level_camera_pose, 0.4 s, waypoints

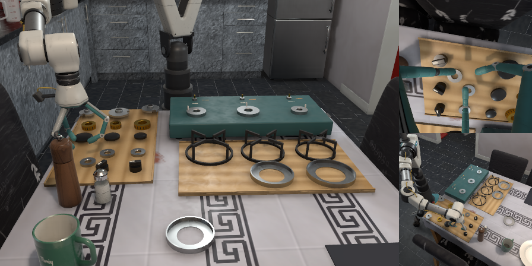R -339 513 939, 1 100 1, 30 -1 95, 47, tips 0 -30 168, 26 15 168, -26 15 168. Base. Camera 549, 0 44 90, 100 -1 0
R415628485501600501530499595047t500500500i500500500m500500500 B500500500

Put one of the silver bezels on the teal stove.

R422632478501600500514500599047
